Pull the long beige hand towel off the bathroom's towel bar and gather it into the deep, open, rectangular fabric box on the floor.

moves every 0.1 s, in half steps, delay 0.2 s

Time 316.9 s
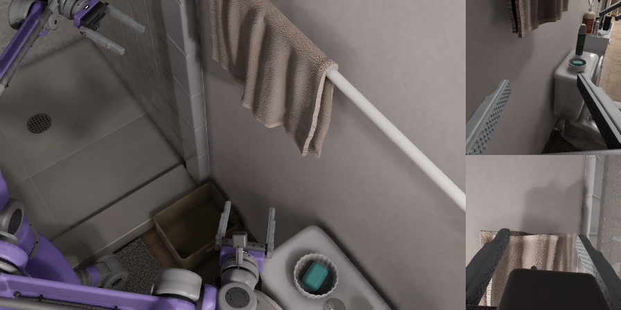C560 R515744359514536592401499515080e403714315 L445740469586520453454491412080e370717397

hold
R500502504496498500500
R500502513489496500500
R499504530477492498500
R496506547462488496500
R494504557451482491500
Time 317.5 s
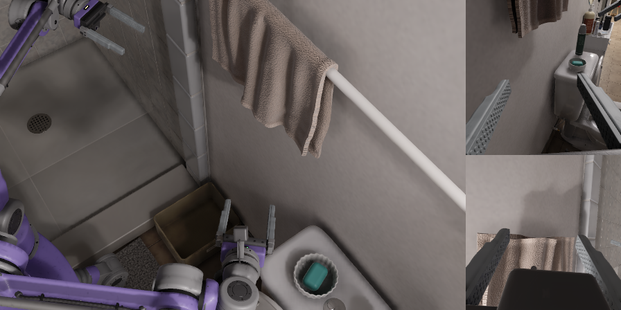C560 R515745361512541590401500513080e404714314 L445740469586520453454491412080e370717397

R492500560447478487500
R492492560447476480500
R493486558449476477497
R491480553451474473500
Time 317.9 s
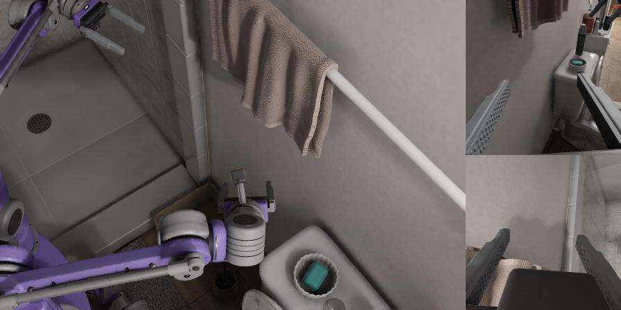C560 R514745373505571571401510497080e409714312 L445740469586520453454491412080e370717397

R491472549454472470500
R493466545457470469500
R493462541460468467500
R492458536464468464500
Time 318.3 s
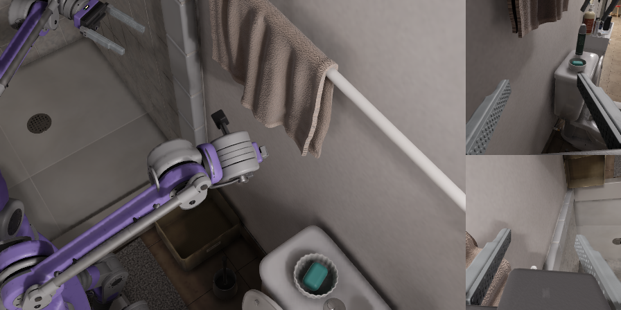C560 R511739386512592539409526466077e423715315 L445740469586520453454491411080e370717397

R491454533465466462500
R490450531467464461500
R491448529469464462500
R493446525472464461500
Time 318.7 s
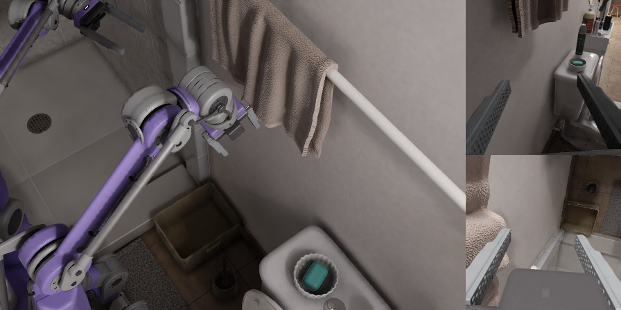C560 R510730393528594521428535440077e428718322 L445740469586520453454491411080e370717397

R491444524474462460497
R490442522477460459500
R490442522480460458500
R490440522480460458500
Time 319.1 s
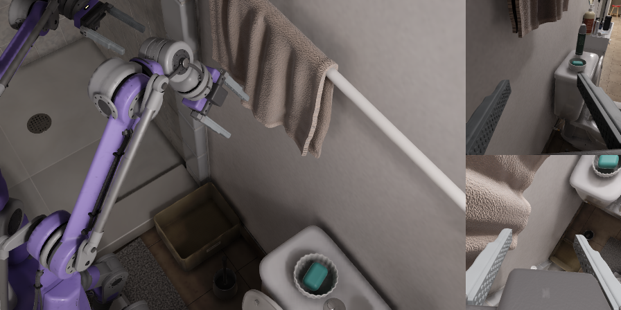C560 R507716399554583513465537414074e428720329 L445740469586520453454491412080e370717397

R490440522481458459500
R489440524483456459500
R487440523486456458500
R487440525486456458500
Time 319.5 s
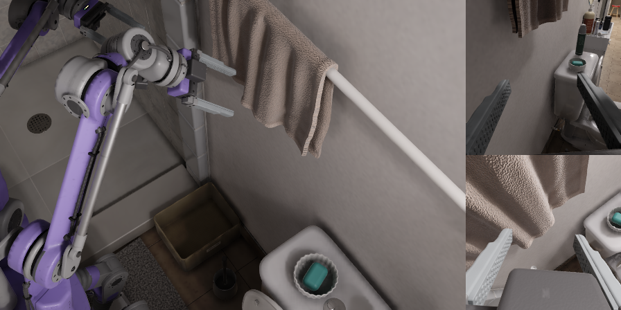C560 R505703404572566523505528404074e422716321 L445740469586520453454491412080e370717397

R486442526488456459497
R487444525490458460500
R485448524491460463497
R485460518494468471500
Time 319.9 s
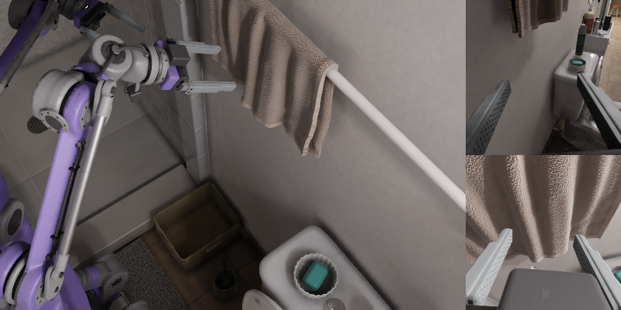C560 R502690410578545543543512410072e417714311 L445740469586520453454491412080e370717397

R491474511496480480500
R497486507499490488500
hold
hold
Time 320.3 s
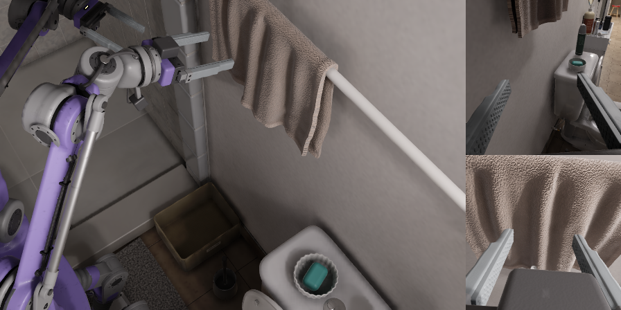C560 R499684413576535554558500418071e416714306 L445740469586520453454491412080e370717397

hold
R509504504
R523508513
R542514523
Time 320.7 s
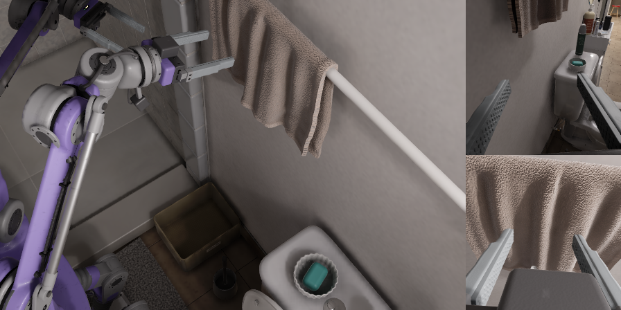C560 R500684413576534555558500419071e415714306 L444740469586520453454491412080e370717397

R557520535
R559520535
R554520531
R549518529
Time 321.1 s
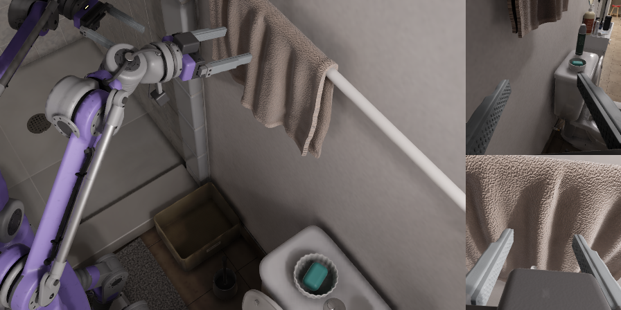C560 R511687420576534555558500419071e419715314 L445740469586520453454491412080e370717397

R543514526
R539514526
R535514525
R525510518
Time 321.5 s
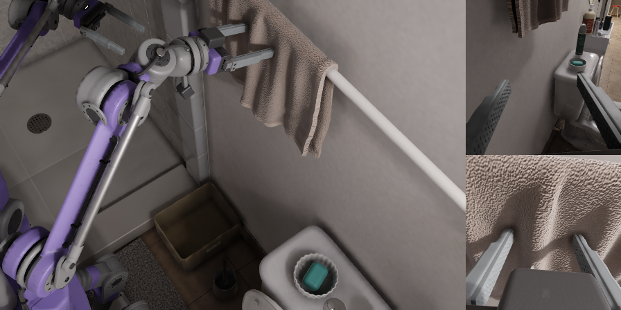C560 R520690425576534555558500419071e423716320 L445740469586520453454491411080e370717397

R517506512500498500490
R510502507500500500490
R508500506500500500490
R505500504500500500490
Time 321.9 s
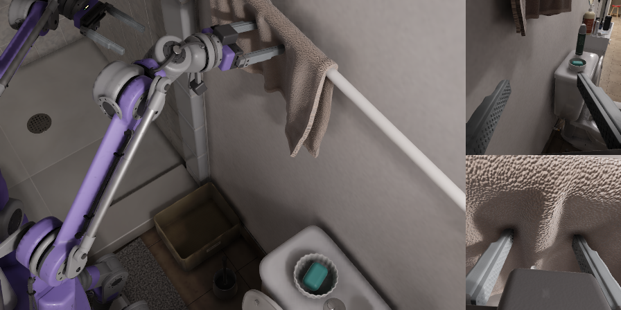C560 R525692429576534555559500419071e427718325 L445740469586520453454491412080e370717397

R504500502500500500490
R502500501500500500490
R500500500500500500490
R500500500500500500490
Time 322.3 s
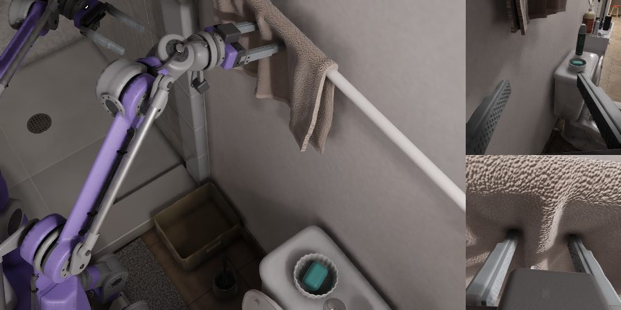C560 R526692429576534555559500419051e428719327 L445740469586520453454491412080e370717397

R500500500500500500490
R500500500500500500490
R500500500500500500490
R500500500500500500490
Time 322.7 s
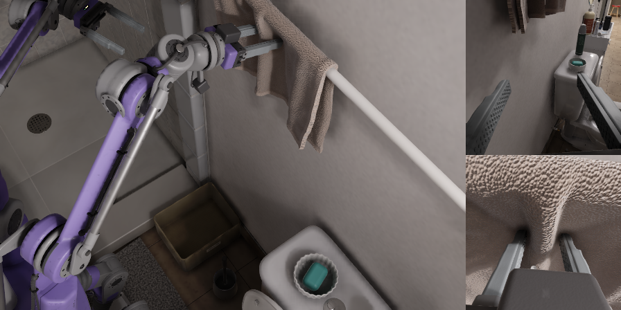C560 R526692429576534555559500419034e428719327 L445740469586520453454491412080e370717397

R499500502500500500490
R501500503500500500490
R502500501500500500490
R500502500500500500494
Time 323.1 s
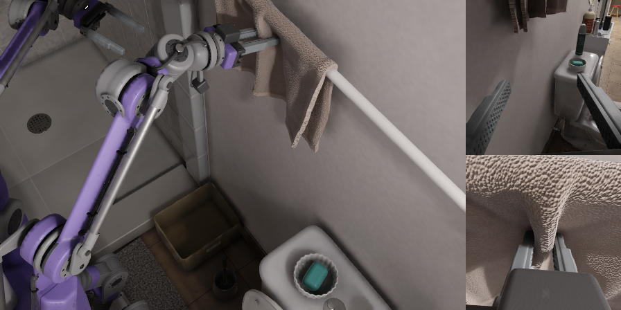C560 R526692430576534555559500419012e428719327 L445740469586520453454491412080e370717397

R500502500500500500494
hold
R496504498498500504500
R485508493495498506500
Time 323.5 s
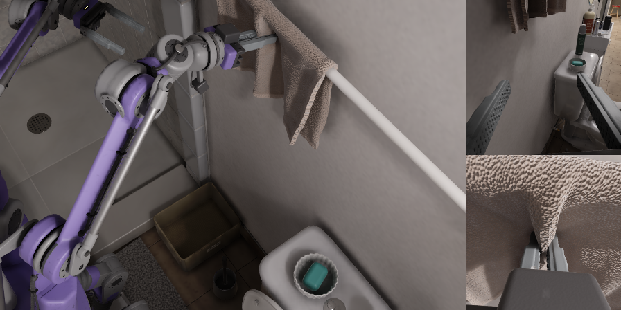C560 R525692429576534555559500419007e428719327 L444740469586520453454491412080e370717397

R465518486491496511500
R443530476485494518500
R425540468481494522500
R412550467479494528500
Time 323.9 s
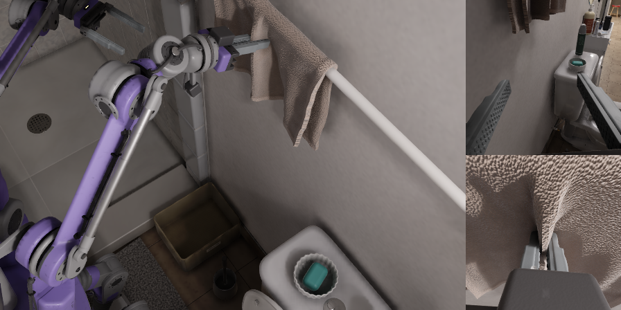C560 R518695426572543555561499420007e425717323 L444740469586520453454491412080e370717397

R408558469478492529500
R407556467476490529500
R409558468476490529500
R416560473475492530490
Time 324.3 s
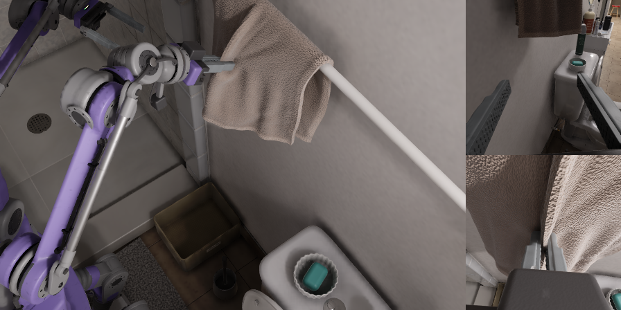C560 R499706418559564550565499424005e419715315 L445740469586520453454491412080e370717397

R421566481477490527500
R425570490482488520500
R429576496486486516500
R437582504491482511500
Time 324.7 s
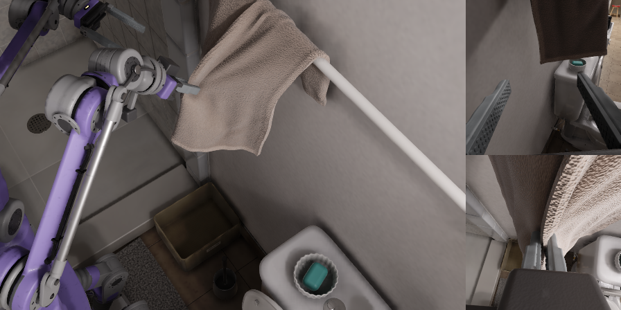C560 R482720414543580542570500429005e416714308 L445740469586520453454491412080e370717397

R445588515493482506500
R454590523496482505500
R460592530496484505500
R467592533496486505500
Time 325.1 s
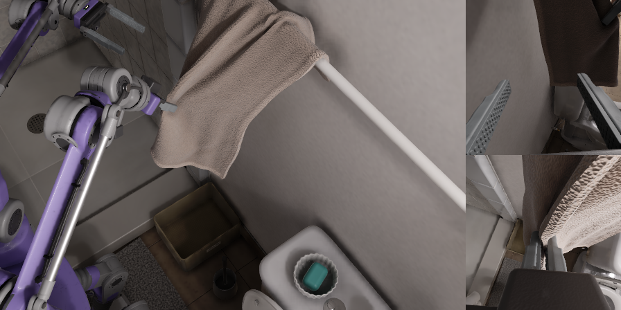C560 R469739417533584542579500438005e413714299 L445740469586520453454491412080e370717397

R473592536496486505500
R478592538497486503500
R482592540497488501500
R485592542499490502500
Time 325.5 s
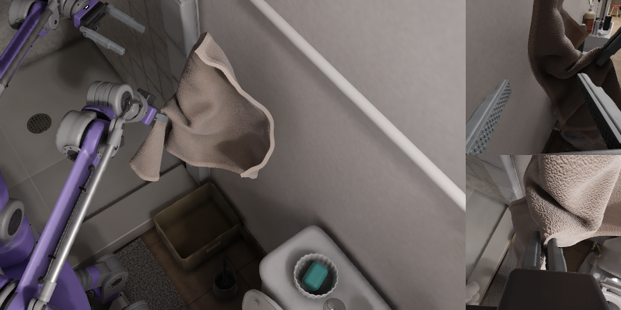C560 R464758423527586543584500446005e414714299 L445740469586520453454491412080e370717397

R487590543499492502500
R490590546499492502500
R494590548500492500500
R498590548498492499500
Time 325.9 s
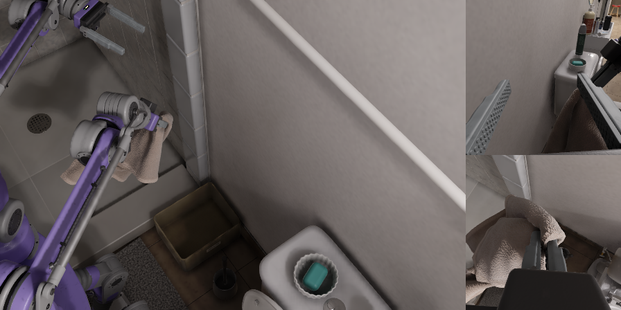C560 R460781434523587544588501452005e417714307 L445740469586520453454491411080e370717397

R498590548498492499500
R498588548499494502500
R498588548499494502500
R498590548500494500500
